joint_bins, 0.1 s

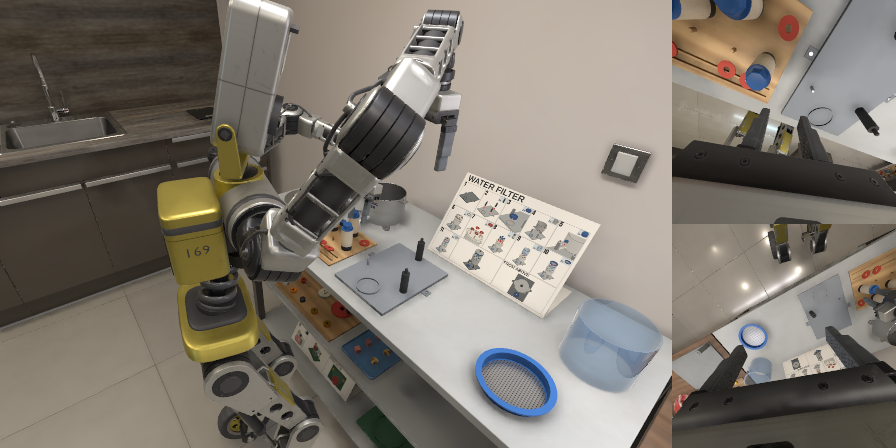R joints 158 30 -123 84 -36 105 -136, 363 -176 515, 0 0 -100, 0 100 0, 110. L joints 102 42 -111 97 -67 79 76, 422 174 165, -22 -13 -97, 46 -89 1, 40. Torso joints 414. Base. Camera -68 -728 767, 36 77 -53, 92 -40 3

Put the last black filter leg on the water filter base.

128 128 128 128 128 128 128 255 130 144 127 133 123 134 110 92 128 128 128 128
